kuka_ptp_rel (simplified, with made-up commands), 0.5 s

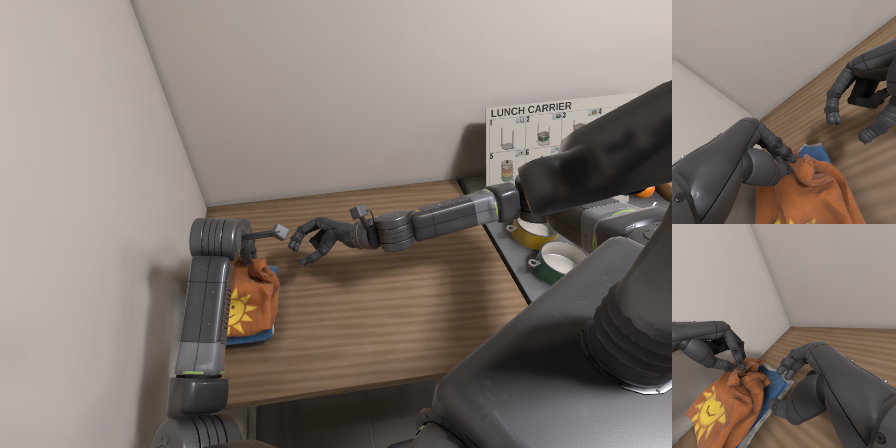R joints 63 36 -85 101 7 -31 133, 543 20 120, 18 84 -52, 98 -17 5, 35, tips 15 22 125, 24 72 126, 6 72 125, -10 40 67, -21 39 60. L joints 51 25 -37 92 40 -75 11, 587 122 138, 9 -4 -100, -89 45 -10, 0, tips 12 -40 125, 25 -49 125, 6 -52 125, -10 -43 56, -22 -41 51. Torso joints 304. Base. Camera 10 270 764, 60 -40 -69, -58 -81 -4

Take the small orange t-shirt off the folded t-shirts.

R: PTP_REL {A1 -11.68, A2 -8.57, A3 9.58, A4 -3.07, A5 -14.55, A6 -8.68, A7 9.45}
R: GRIP(34.7)
L: PTP_REL {A1 0.02, A2 -0.02, A3 -0.01, A4 -0.05, A5 0.00, A6 0.00, A7 -0.01}
